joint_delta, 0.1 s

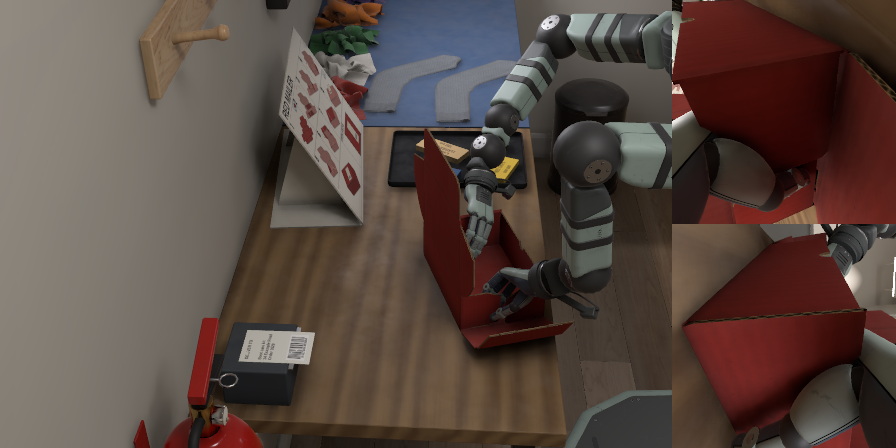R joints 75 50 70 100 5 -13 -153, 483 -74 27, 49 35 -80, -22 94 27, 74, tips 13 -4 104, 18 83 105, 3 83 105, -11 83 102. L joints 108 10 1 123 -48 46 -129, 451 120 24, 65 17 -74, -23 97 2, 0, tips 13 -30 103, 17 -40 105, 5 -40 103, -11 -40 101. Torso joints 715. Base. Camera 633 1405 1105, 5 -82 -57, -100 -3 -5

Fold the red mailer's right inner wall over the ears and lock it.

R477492495485475501476499t500500500i500500500m500500500r500500500 L485503499489485502480500t503476488i499515492m500504498r501503498 T498 B500500500
